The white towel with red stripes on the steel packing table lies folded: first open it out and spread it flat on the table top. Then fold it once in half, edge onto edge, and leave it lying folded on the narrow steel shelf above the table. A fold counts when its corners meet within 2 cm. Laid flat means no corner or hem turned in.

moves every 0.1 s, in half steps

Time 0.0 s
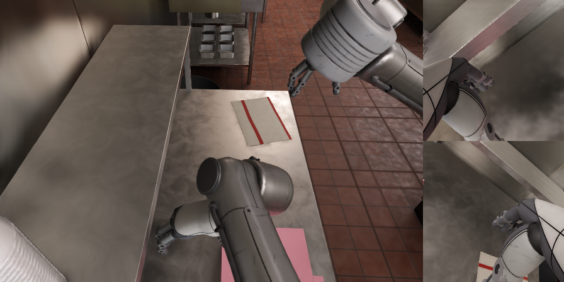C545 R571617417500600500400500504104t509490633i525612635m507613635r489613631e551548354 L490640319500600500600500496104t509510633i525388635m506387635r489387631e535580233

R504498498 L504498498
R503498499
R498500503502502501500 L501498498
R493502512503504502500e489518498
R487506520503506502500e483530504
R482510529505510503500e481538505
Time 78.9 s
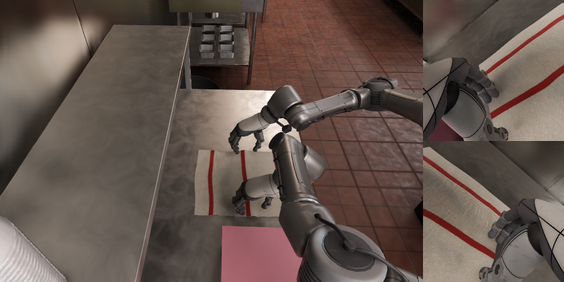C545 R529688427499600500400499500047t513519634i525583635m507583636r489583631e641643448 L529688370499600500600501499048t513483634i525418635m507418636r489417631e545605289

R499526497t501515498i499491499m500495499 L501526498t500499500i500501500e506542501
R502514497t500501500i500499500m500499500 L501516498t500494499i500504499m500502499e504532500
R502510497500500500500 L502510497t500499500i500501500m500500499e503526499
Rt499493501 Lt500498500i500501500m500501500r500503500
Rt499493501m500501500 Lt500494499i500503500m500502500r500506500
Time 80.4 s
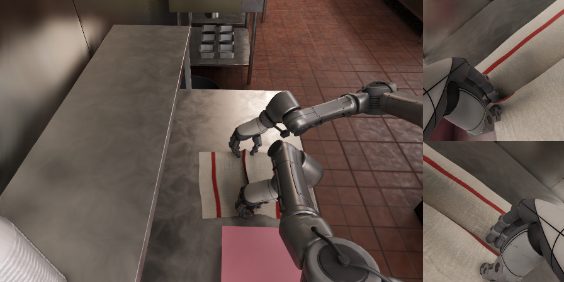C545 R529691427499600500400499500031t514525634i525572636m507573635r489573631e640646447 L529692370499600500600501500000t519450627i524437632m506439631r489432631e545612288

Rt501504500i500494500m500495500r500495500 Lt502477488i498519494m500507499r500505500
Rt501505500m500495500r500495500 Lt502475486i498521492m500508498r500505500
Ri500494500m500495500r500495500 Lt503474485i498521491m500508497r500504500
Rt501505500i500494500m500495500r500495500 Lt503472484i497522491m500509497r500504500
Rt501505500i500494500m500495500r500495500 Lt503472484i496522491
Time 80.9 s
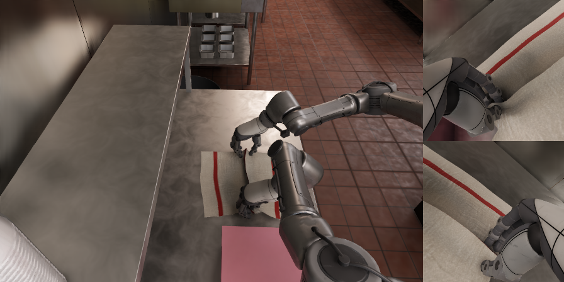C545 R529691427499600500400499500019t515529634i525564636m507566635r489566631e640646447 L529692370499600500600501500000t519451629i529440632m507441632r489439632e545612288

Rt501505500i500494500m500495500r500495500 Lt503471484m499509497r500503500
Rt501505500i500494500m500495500r500495500 Lt503471483i495522491m499510496r500503500
R503510499t501505500i500494500m500495500r500494500 Lt503470483i496523490
Rt501505500i500494499m500495500r500494500 Lt503470482
Rt501505500i500494499m500495500r500494500 Lt504469482i498524489m500510495r500501500
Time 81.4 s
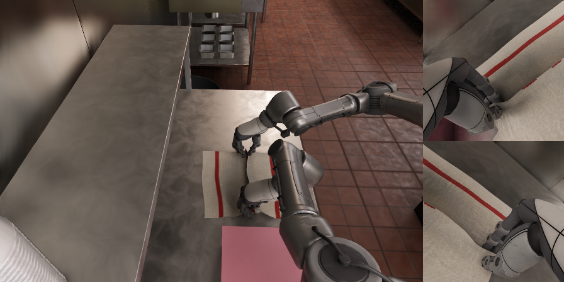C545 R529691427499600500400499500004t516536634i525555636m507558635r489557632e640646447 L529691370499600501600501500000t519451630i524439634m506442634r489443632e545612288

Rt501505500m500495500r500494500 Lt504469481
Rt500501500m500495500 Lt504468481r500501500
Rt501506498i498497499m500498499 Lt504468481m499511495
Rt503525491i496486494m499493496 Lt504468481i496524489
Rt505541480i493478489m499489493 Lt504468481r500501500
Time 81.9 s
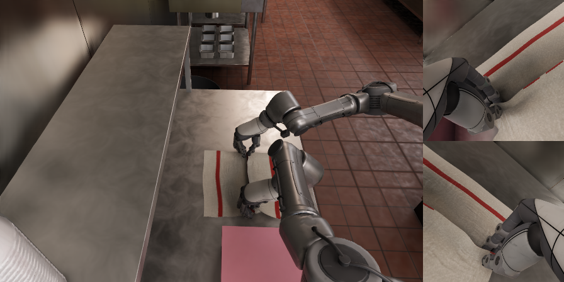C545 R529691427499600500400499500000t516537634i526552635m507554635r489552632e640646447 L529691370499600500600501500000t519451630i525439634m507442634r489444632e545612288

Rt507547474i492475486m499486492 Lt504468481i496525489
Rt507546474i490477487 Lt504467480m499511494
Rt507546474i491475486 Lt504467480r500501500
Rt507545474m500485492 Lt504466480i496525488m499512494
Rt507545474 Lt504466480
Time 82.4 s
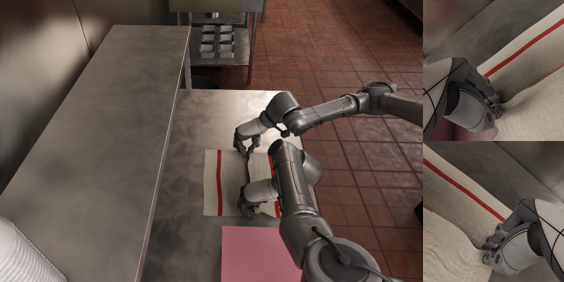C545 R529691427499600500400499500000t517540634i526553635m505554635r489551632e640646447 L529691370499600501600501500000t519452631i524440635m506443634r489445632e545612288

Rt507545474 Lt504466480
Rt507546474i491473485m499485492 Lt504466480
Rt507546474 Lt504466479r500501500
Rt507546474 Lt504466479
Rt507546474m498484492 Lt504466479i496526487
Rt507546474 Lt504466479
Rt507546474 Lt504466479
Rt507546473 Lt504466479
Rt507546473 Lt504466479
Rt507546473 Lt504466479
Rt507546473 Lt504466479
Rt507546473 Lt504466479
Rt507546473 L504508498t504466479
R503506499t507546473 L504506498t504466479
R503496499t507546473 L504496498t504466479
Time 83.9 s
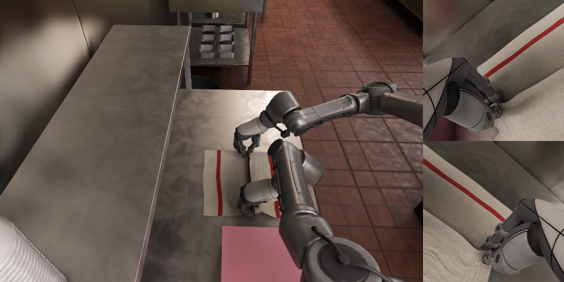C545 R529691427499600500400499500000t517540634i526553635m507554636r489551632e640646447 L529691370499600500600501500000t519451631i525439635m506443634r489446632e545612288

R503482499t507546473 L504482498t504466479
R504466498t507546473 L501464498t504466479
R505452496t507546473 L502452497t504466479
R505456496t507546473 L505458496t504466479
R502470497t507546473 L504472498t504466479
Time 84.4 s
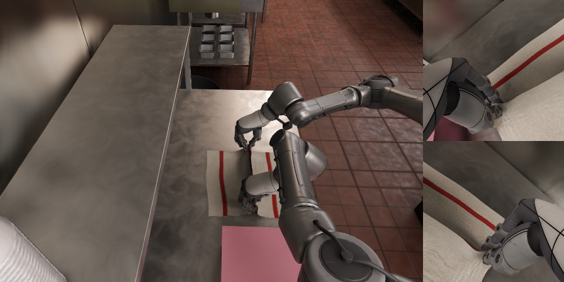C545 R529682427499600500400499500000t517540634i526553635m508554636r489551632e640641449 L529682370499600500600501500000t519451631i525439635m506443634r489446632e544606287

R501484498t507546473 L501486498t504466479m499512494
R500494500t507546473 Lt504466479
Rt507546473 Lt504466479
Rt507546473 Lt504465479
Rt507546473 Lt504466479
R502494497t507546473 L501494498t504465479i495527487
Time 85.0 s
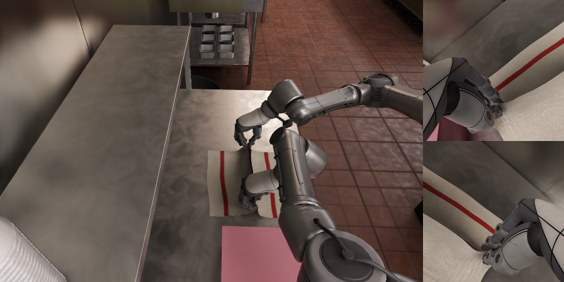C545 R529681427499600500400499500000t517540634i526553635m508554636r489551632e640639450 L529681370499600500600501500000t519451631i525439635m504444634r489446632e544605287

R501480498501500503500t507546473 L499478497502500504500t504465479
R501458498500502507500t507546473 L498458496503502507500t504465479r500501500
R501430498500502512500t507546473 L495430497503504511500t504465478i494528486m501512493
R499408497501502514500t507546473 L492408498505504515500t504465478e494450491
R498396499500504516500t507546473 L490396496507502516500t504465478m502512494
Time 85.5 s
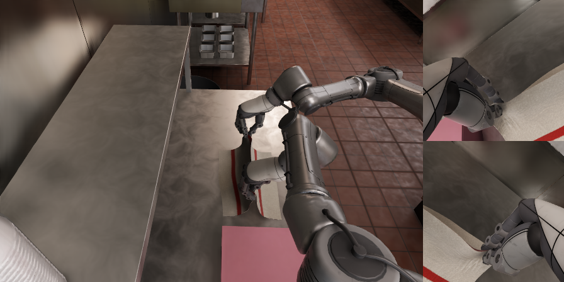C545 R528664427490599500401490502000t517540634i526553635m508554636r489551632e641634452 L526664370490599504599510498000t519450631i526439636m502445634r489449631e542596284

R496394495500504516500t507546473 L491394495507504516500t504465478
R492394490501502517500t507546473 L487396490504504517500t504465478
R487396483501502517500t507546473 L483398482503502518500t504465478
R482400472501502517500t507546473 L478402470503502518500t505465478e498444468
R475404461500500519500t507546474 L475404461503502518500t505465478i494529486
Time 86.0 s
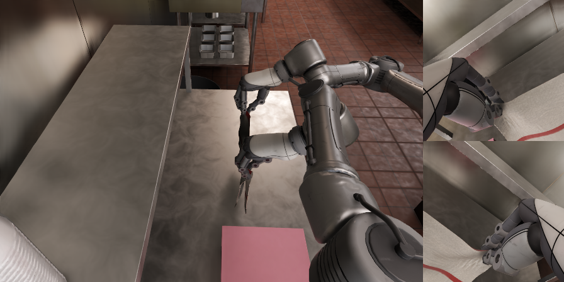C545 R523636423474596501404474504000t517540634i526553635m508554636r489551632e638626454 L521636365474596508596526496000t519450631i526439636m506445634r489448631e541577277

R470406453500500519500t507546474 L469408455500500519500t505465478
R471406452500500519500t507546473 L468408452500498519500t505465478m500512493r500501500
R472408454500500519500t507546473 L471408452500500519500t505465478
R470408453500500519500t507546473m497483490 L472408454500500519500t505464477
R470408453502500520500t507546473 L470408453500498519500t505464477e506456452
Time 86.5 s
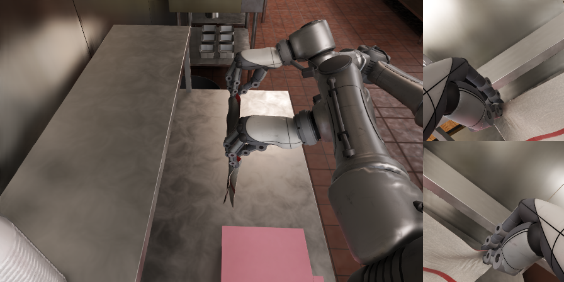C545 R513610411457590502410457504000t517541634i526553635m508554636r489551632e623618455 L511611353457590509590543496000t519450631i526439636m508445634r489449631e542561264

R468410452502500520500t507546473 L468410452500500519500t505464477
R465414450500500519500t507546473 L465414450501500517500t505464477
R460418447500500519500t507546473 L460420447503500518500t505464477
R451430442500498519500t507546473 L449430441503502518500t505464477
R443440437500498519500t507546473 L443442437503502518500t505464477
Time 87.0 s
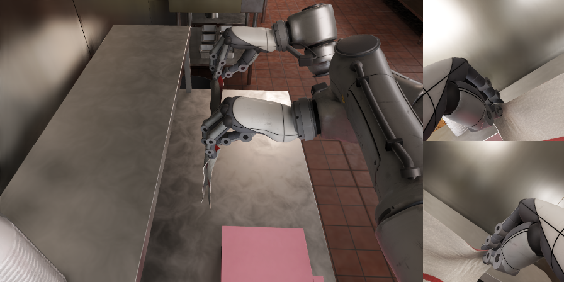C545 R500589397443582503418443503000t517541634i526553635m508554636r489551632e603611451 L498589339443581511582558496000t519451632i526439636m508445634r489449631e545551248

R436448435500500519500t507546473 L436450433506502518500t505464477
R433452433500500519500t507546473 L431454432506502518500t505464477
R433452433500500519500t507546473 L431454432506504518500t505464477
R432456439501500517500t507546473 L433456438504504517500t505464477
R427464451501498517500t507546473 L428464449505502515500t505463477
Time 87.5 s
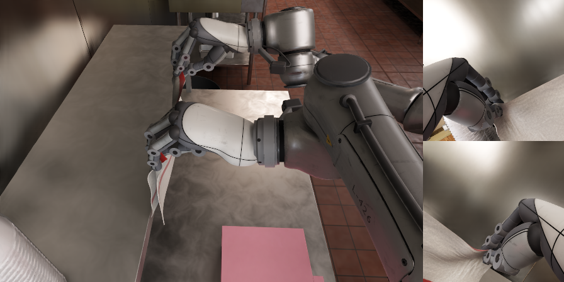C545 R480576380431572503428431503000t517541634i526553635m508554636r489551632e577611436 L478576322432571516572570497000t519451632i525440636m508445634r489449631e546550228

R422474466501500514500t507546473 L420472465504502512500t505463477
R415488486500500512500t507546473 L413486484501502510500t505463477
R408496497499500509500t507546473 L409496496502500508500t505463477i494529485m497513493
R405500505500500507500t507546473 L407498502502500508500t505463477
R407500506500500507500t507546473 L407498502500500507500t505463477
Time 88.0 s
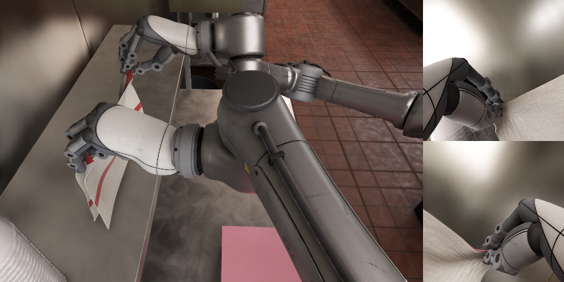C545 R455573377426567504433426503000t517541634i526553635m508554636r489551632e563613423 L452574320427566517567575497000t519451632i526439636m508445635r489449631e544556229

R408500505499500509500t507546473 L407500502500500507500t505463476
R409498503499500509500t507546473e462494451 L410498501502500508500t505463476
R410500506500500507500t507546473 L410500501502500508500t505463476
R417504505500500507500t507546473 L419504502t505463476
R439512505t507546473 L438510502501500506500t505463476
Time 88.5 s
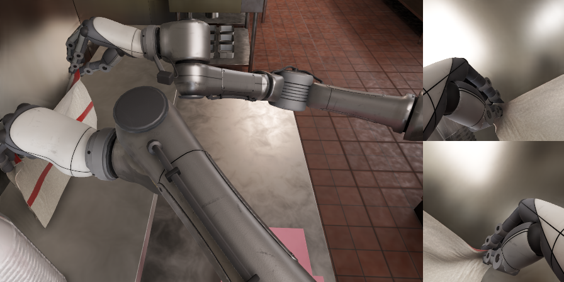C545 R430574378422563503437422502000t517541634i526553635m508554636r489551632e553610409 L427574320424563516563577497000t519451632i526440636m508445635r489449631e539563242

R465518504500500504500t507546473 L464516501t505463476
R495526504t507546473 L497526501502500504500t505463476
R521534501t507546473 L523534500t505463476
R536538499t507546473 L537536497t505463476
R544544497501500503500t507546473 L544542497499498502500t505463476
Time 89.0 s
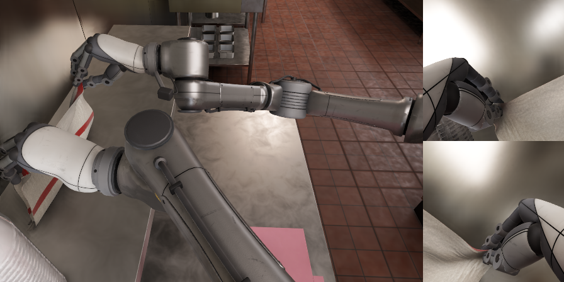C545 R432583378421561503439421502000t517541634i526553635m508554636r489551632e554617409 L429583321422561517561579498000t518451632i526440636m508445635r489449631e538568242

R549550497t507546473 L550550495496494502500t505463476
R552556499501500503500t507546473 L555556498495492504500t505463476
R557560499500500504500t507546473e539560524 L557558499493492503500t505463476e499500502
R558562498500500504500t507546473e542560523 L558562501493490503500t505463476e505476522
R558558498500500504500t507546473 L558558501492490505500t505463476e508470533
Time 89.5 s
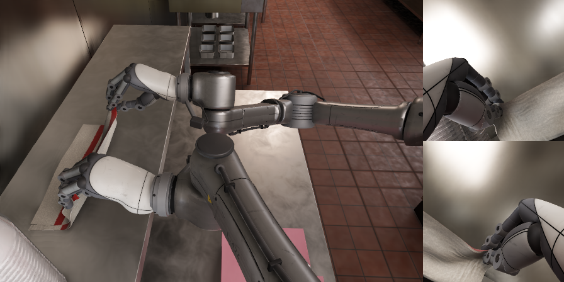C545 R446599378419558504442419502000t517541634i526553635m508554636r489551632e564633417 L444599320419558509558581498000t518451632i526440636m508445635r489449631e538567239

R556558497t507546473 L555556498493490503500t505463476e506480532
R550552495t507546473 L550550495t505463476e504486528
R543546496500500500500t507546473 L545546495497496501500t505463476e501494524
R540540496t507546473 L541540495t505463476e501496522
R535536496t507546473 L535534496498498499500t505463476e500498519
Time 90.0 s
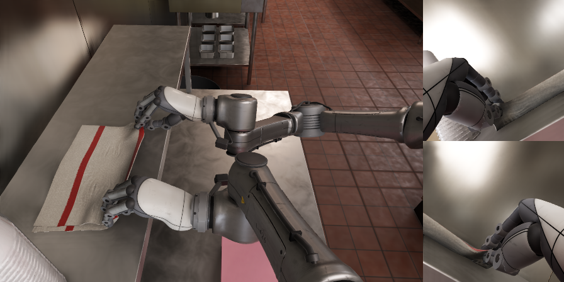C545 R458612377418557503443418503000t517541634i526553635m508554636r489551632e575646420 L456612320418557504557582498000t518451632i526440636m508445635r489449631e539563244

R527526498t507546473 L527522498t505463476e501500514
R518514497t507546473 L517514499t505463476e499504509
Rt507546473 L508506498t505463476e499504506
R502500497t507546473 Lt505463476
Rt507546473 L502502497t505463476
Rt507546473 Lt505463476
Rt506544475i491475486m498484491r500501500 Lt505465478i494528486m497512494r500499500
